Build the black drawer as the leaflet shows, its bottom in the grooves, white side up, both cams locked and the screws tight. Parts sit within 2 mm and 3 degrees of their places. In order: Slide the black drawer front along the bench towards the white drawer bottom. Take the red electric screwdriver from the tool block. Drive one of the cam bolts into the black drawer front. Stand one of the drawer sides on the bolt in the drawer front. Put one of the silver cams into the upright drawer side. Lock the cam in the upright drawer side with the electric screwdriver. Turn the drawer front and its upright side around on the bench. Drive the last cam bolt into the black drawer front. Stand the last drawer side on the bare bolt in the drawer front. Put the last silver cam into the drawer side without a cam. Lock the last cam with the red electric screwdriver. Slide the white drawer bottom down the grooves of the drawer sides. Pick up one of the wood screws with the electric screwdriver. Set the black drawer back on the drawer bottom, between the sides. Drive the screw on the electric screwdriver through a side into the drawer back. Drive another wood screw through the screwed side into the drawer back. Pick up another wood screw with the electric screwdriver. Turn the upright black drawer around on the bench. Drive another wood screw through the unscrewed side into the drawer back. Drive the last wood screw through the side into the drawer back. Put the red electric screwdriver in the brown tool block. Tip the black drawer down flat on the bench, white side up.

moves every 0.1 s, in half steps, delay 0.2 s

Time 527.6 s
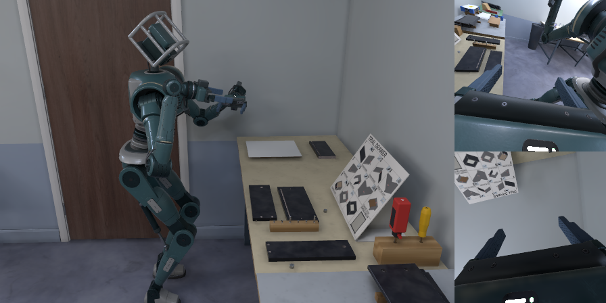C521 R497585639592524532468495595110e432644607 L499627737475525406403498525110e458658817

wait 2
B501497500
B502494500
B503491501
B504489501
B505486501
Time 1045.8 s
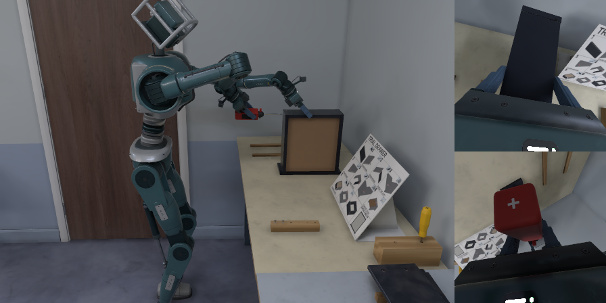C521 R529625711568569526499466594042e507554632 L593623715567575501501500400094e502597766

R516496498
hold
hold
R516496498
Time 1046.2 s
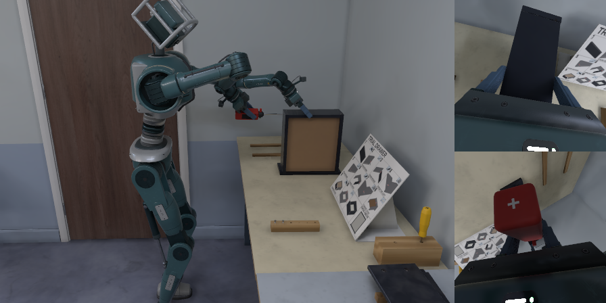C521 R529625711568569526499466594042e507554631 L593623715567575501501500400094e502597766

hold
R516496498
hold
R517496500
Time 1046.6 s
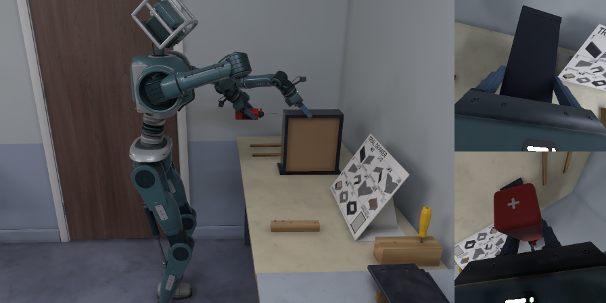C521 R529625711568569526499466594042e507554631 L593623715567575501501500400094e502597766

hold
hold
R518496497
hold
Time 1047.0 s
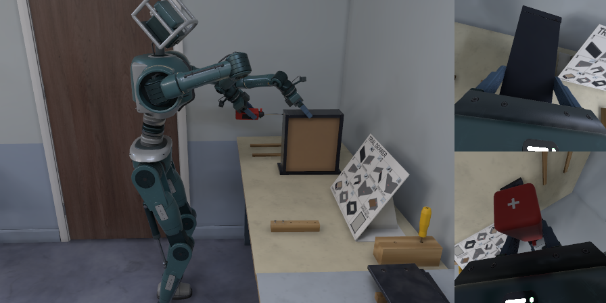C521 R529625711568569525499466594042e507554632 L593623715567574501501500400094e502597766

R519496499
Re498494501
hold
hold
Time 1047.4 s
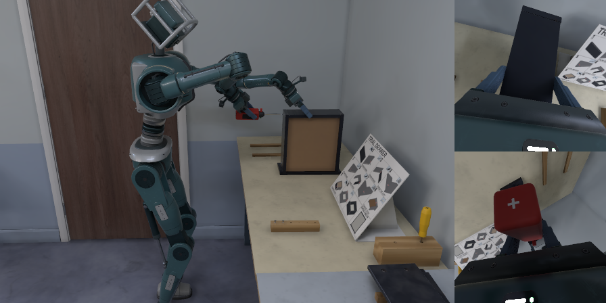C521 R530625711568569525499466594042e507553632 L593623715567574501501500400094e502597766

R519496499
hold
hold
R519496499
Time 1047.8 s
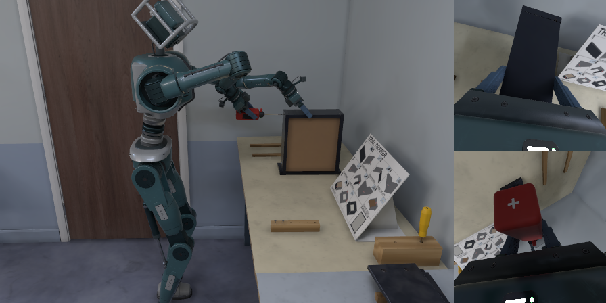C521 R530625711568569525499467594042e507553632 L593623715567574501501500400094e502597766

hold
R519496499
hold
R519496499
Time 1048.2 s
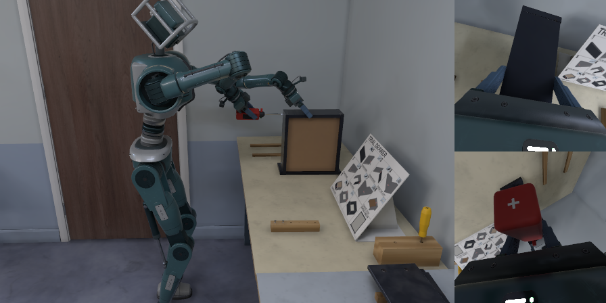C521 R530625711568569525499467594042e507553632 L593623715567574501501500400094e502597766

hold
R520496498
hold
hold
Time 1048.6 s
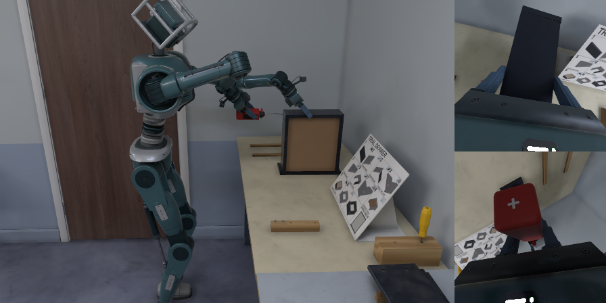C521 R530625711568569525499467594042e507553632 L593623715567574501501500400094e502597766

R522496499
hold
hold
hold
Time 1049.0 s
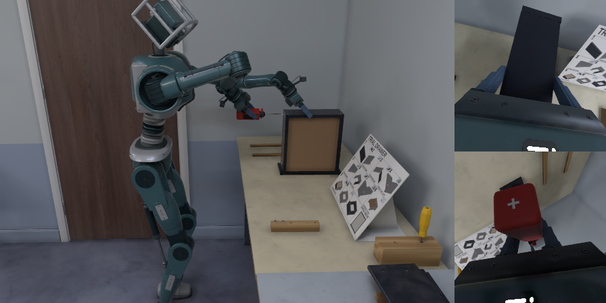C521 R530625711568569525499467594042e507553632 L593623715567574501502501400094e502597766

hold
R520496498
hold
R522496499
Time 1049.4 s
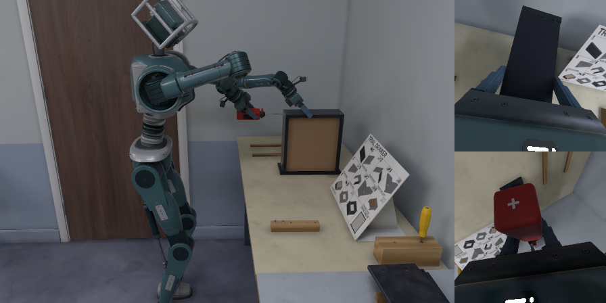C521 R531625711568569525499467594042e507553632 L593623715567574501502501400094e502597766

hold
hold
R522496499
hold
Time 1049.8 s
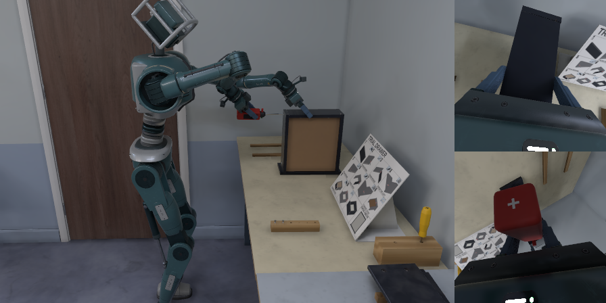C521 R531625711568569525499467594042e507553632 L593623716567574501502501400094e502597766

hold
R523496498
hold
hold
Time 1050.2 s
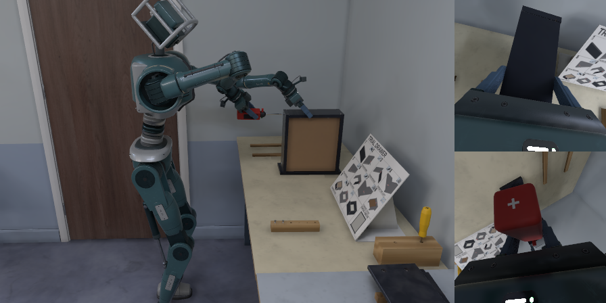C521 R531625711568569525499467594042e507553632 L593623716567574501502501400094e502597766

hold
hold
R523496498
hold
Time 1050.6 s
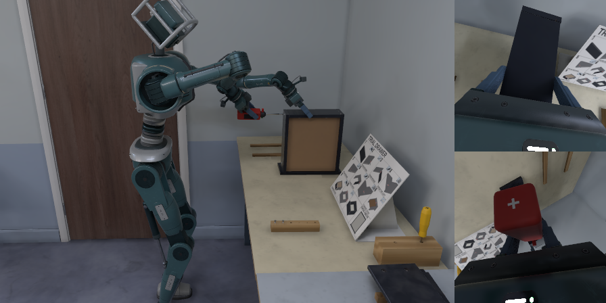C521 R531625711568569525499467594042e507553632 L593623716567574502502501400094e502597766

hold
R523496498
hold
R523496498
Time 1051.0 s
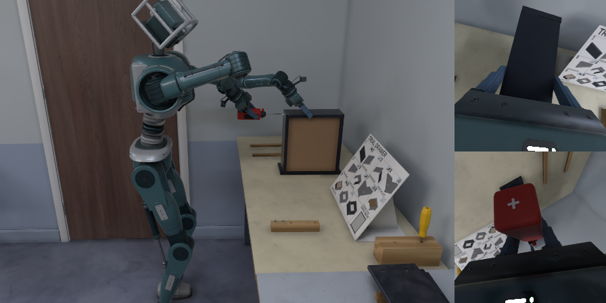C521 R531625711568569525498467594042e507553631 L593623716567574502502501400094e502597766

hold
R524496500
hold
hold
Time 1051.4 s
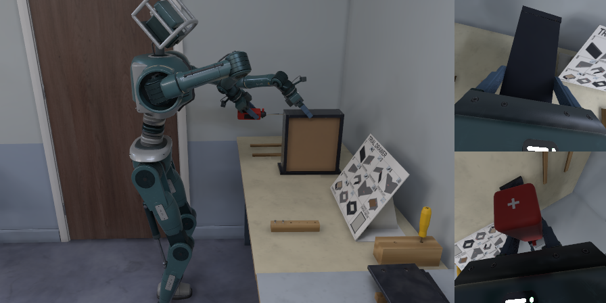C521 R532625711568569525499467594042e507553631 L593623716567574502502501400094e502597766

R523496498
hold
R525496497
hold
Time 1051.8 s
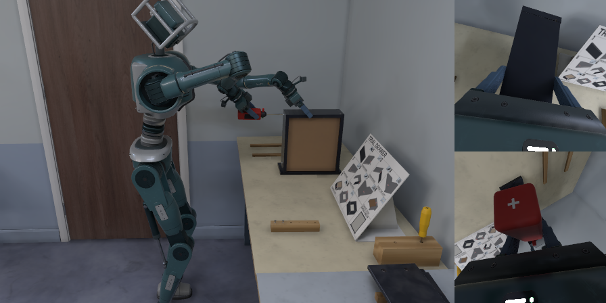C521 R532625711568569525499467594042e507553631 L593623716567574502502501400094e502597766

hold
R526496499
hold
hold
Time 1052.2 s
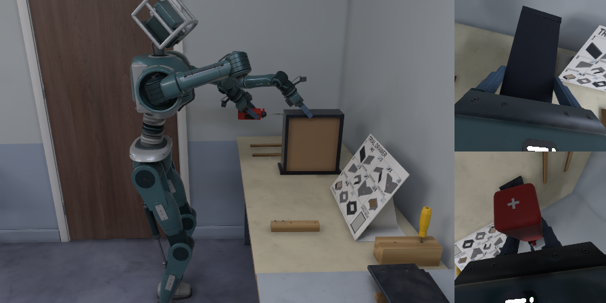C521 R532625711567569525498467594042e507553631 L593623716567574502502501400094e502597766

R526496499
hold
R526496499
hold
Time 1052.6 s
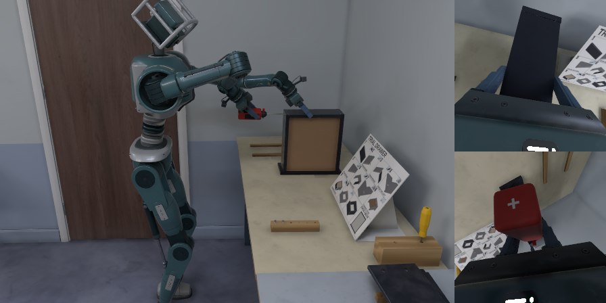C521 R532625711567569525498467594042e507553631 L593623716567574501502500400094e502597766

R526496499
hold
R526496499
hold
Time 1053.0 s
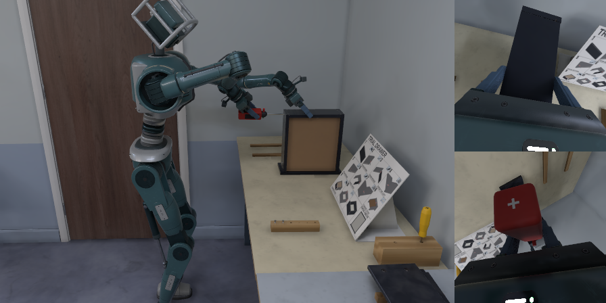C521 R532625711567569525498467594042e507553631 L593623716567574501502500400094e502597766

R526496499
R528496498
hold
R529496499
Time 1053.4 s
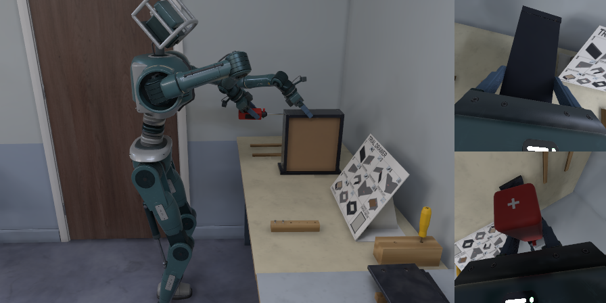C521 R533625711567569525498467594042e507553631 L593623716567574501502500400094e502597766

hold
hold
hold
hold
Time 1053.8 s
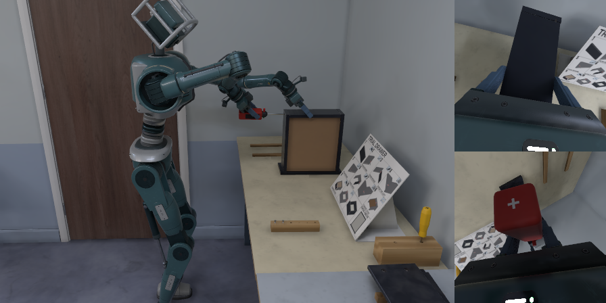C521 R533625711567569525498467595042e507553631 L594623716567574501502500400094e502597766

hold
hold
R526496499
R528496498
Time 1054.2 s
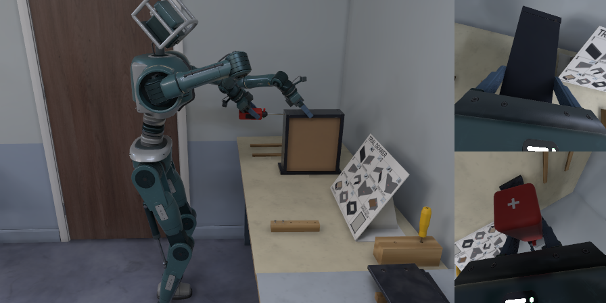C521 R533625711568569525499467595042e507553631 L594623716567574501502500400094e502597766

R530496498
hold
R533496499
R536496499
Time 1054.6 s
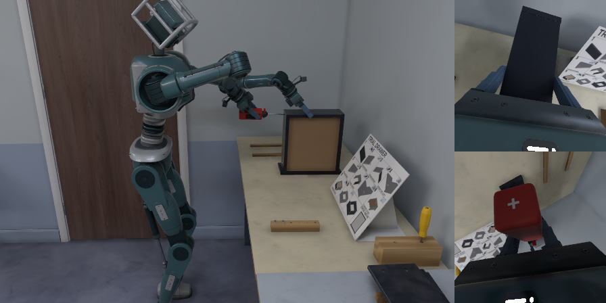C521 R533625711567570525498468595042e507553631 L594623716567574501502500400094e502597766

hold
R538496498 L481500491501502504500
R538496498 L481500491
R540496498
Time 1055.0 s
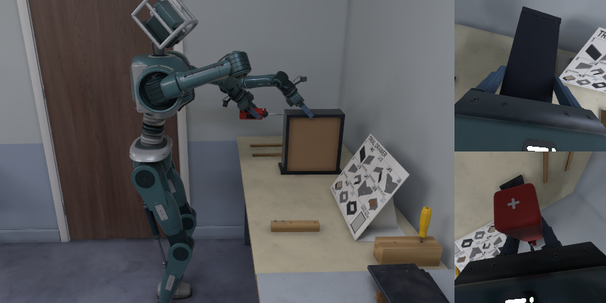C521 R534625712567570525498468595042e507553631 L594623716568574501502500400094e502597766

R542496497
R542496497
R542496497
hold
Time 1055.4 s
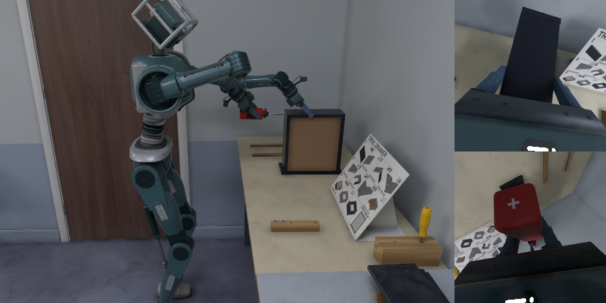C521 R534625712567570525498468595042e507553631 L595623716568573501502500400094e502597766

R542498497
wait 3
R529496496
R517496496
R502496496
R490496497
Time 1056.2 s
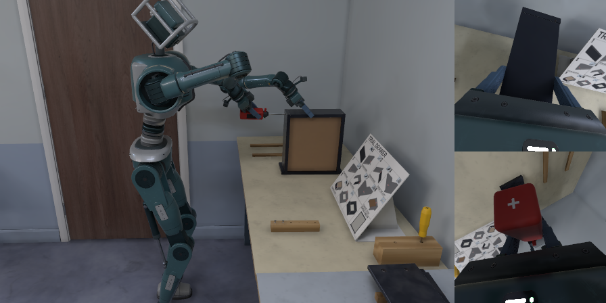C521 R534625711567570525498468595042e507553631 L595623716568573502502501400094e502597766

R482496498
R473496500
R454496498
R436500496500502500500
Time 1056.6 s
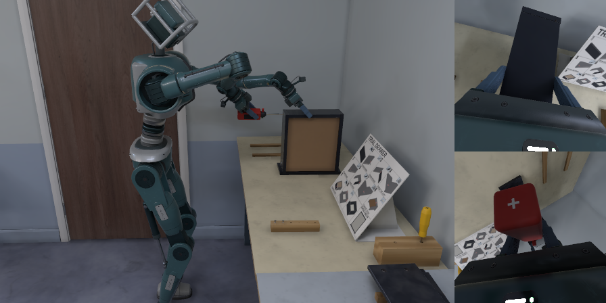C521 R530625711569568525499466594042e507554631 L592623715568574501502500400094e502597766

R455504485507510510500
R486510473511518519500
R513514466515522524500
R523514467517524525500
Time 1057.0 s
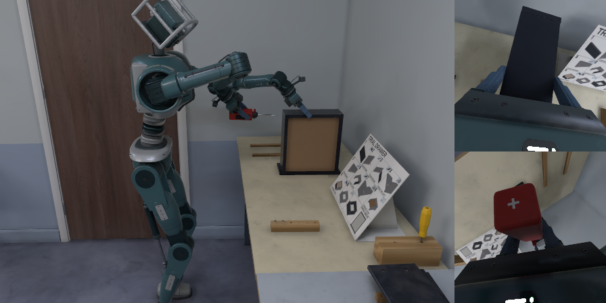C521 R522626708566571524508462592042e507555631 L592623715567574501502500400094e502597766

R525514465517524525500e501516446
R526514464519524523500e498518445
R525514463519524523500e495518445
R523514464518524522500
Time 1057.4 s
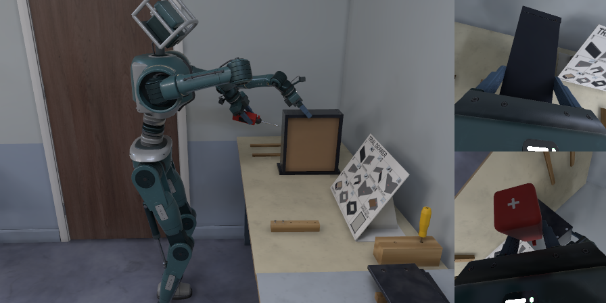C521 R527629701557579522531454583042e508559619 L592623715567574501502500400094e502597766

R523512464518524522500
R522514462518526522500
R523514459519526521500
R522512458519526521500
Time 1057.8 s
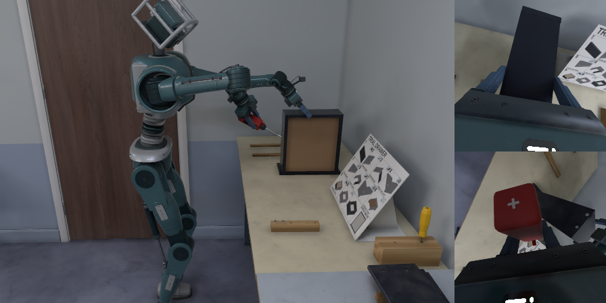C521 R532633693547585524553451569042e506564608 L592623715567574501502500400094e502597766

R522512458521526519500
R520512459520526518500
R520512456520526518500
R519510455520526518500
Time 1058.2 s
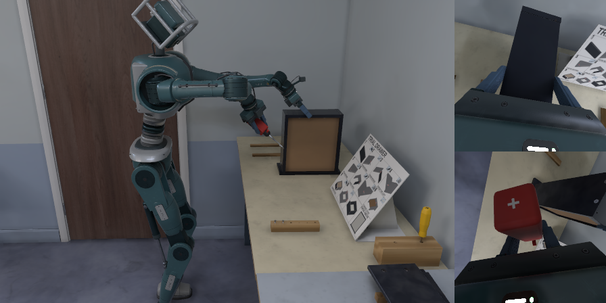C521 R537636684540587528572451550042e503569597 L592623715567574501502500400094e502597766

R521510451522528517500
R521512451520528515500
R520510449520528515500
R519510447520528515500e470510460
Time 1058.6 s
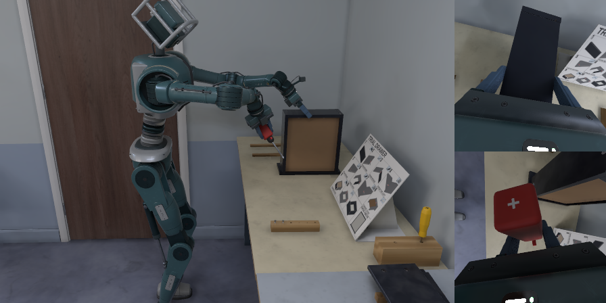C521 R541639674535587534585455527042e497574586 L592623715567574501502500400094e502597766

R518508446519528513500
R518510443518530512500
R519510440518530512500
R518510438520530511500
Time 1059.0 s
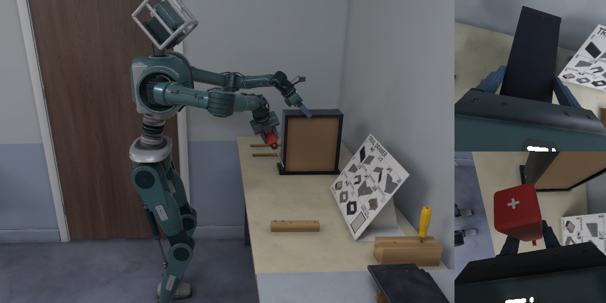C521 R545642662534586539593462501042e490577578 L592623715567574501502500400094e502597766

R517508434520530511500
R515508431520532511500
R514506429520532508500e456502465
R514506426519532506500
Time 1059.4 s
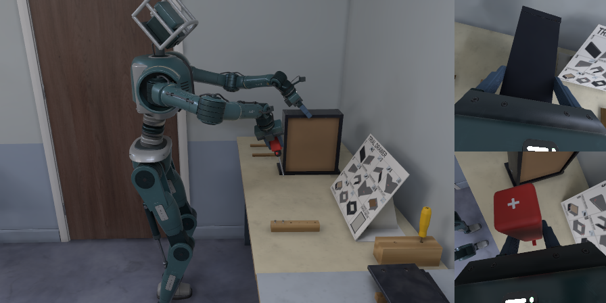C521 R549644649537583543593472475042e481580569 L592623715567574501502500400094e502597766

R512506423517532507500
R510508420517532507500
R507506417516534506500
R507504412517534503500
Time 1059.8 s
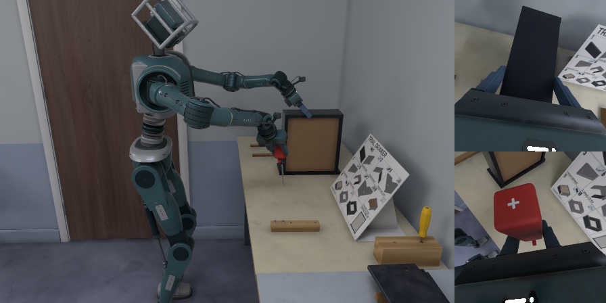C521 R551646633543579544585482451042e472581563 L592623715567574501502500400094e502597766

R504502412516534501500
R500502407514534502500
R496500405514534502500
R495500403514536500500
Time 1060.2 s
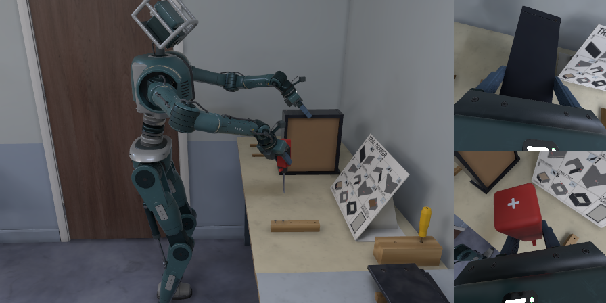C521 R552647613552575541570490429042e460581557 L592623715567574501502500400094e502597766

R492498398513536498500
R486500397512534499500
R485506403509532499500
R487518419508528497500
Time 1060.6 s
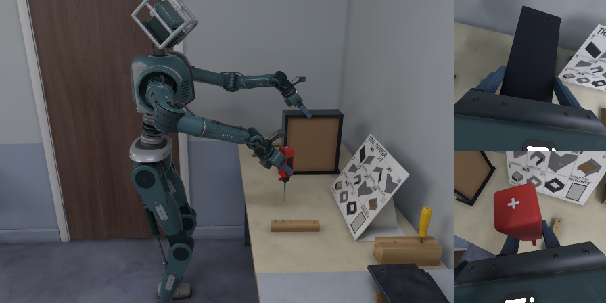C521 R550647592562571533549498413042e449580554 L592623715567574501502500400094e502597766

R493536449506518498500
R496546481
R500532497500502500500
R500512500
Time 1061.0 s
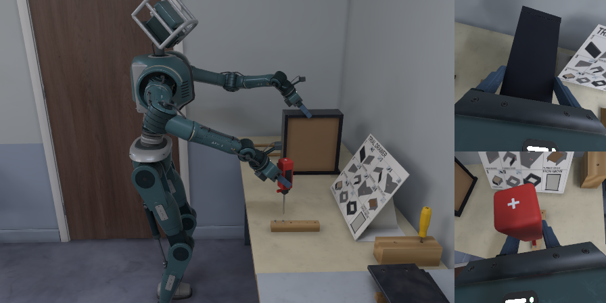C521 R548654580567569527536501407042e446581553 L592623715567574501502500400094e502597766

hold
hold
hold
R498504501
R497510500
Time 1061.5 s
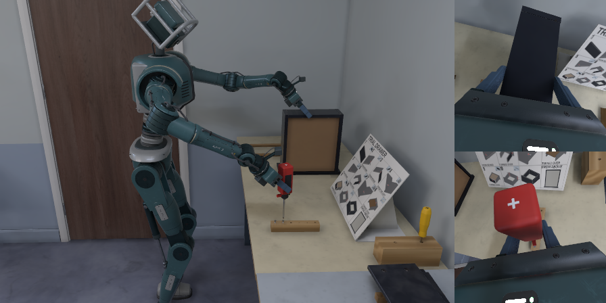C521 R548656580567570527536501407042e447581554 L592623715567574501502500400094e502597766

R497510500
R498506501
R498506501
R500508500
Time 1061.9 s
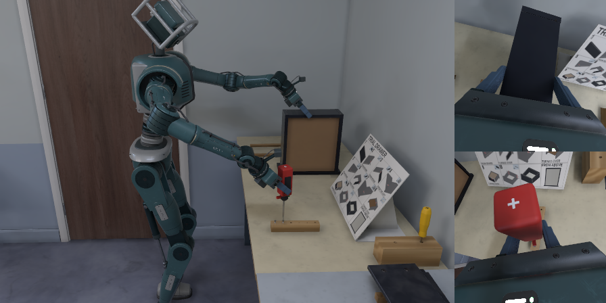C521 R548658581567570527536501407042e447582554 L592623715567574501502500400094e502597766

R499510498
R499514498
R497516500
R500512500
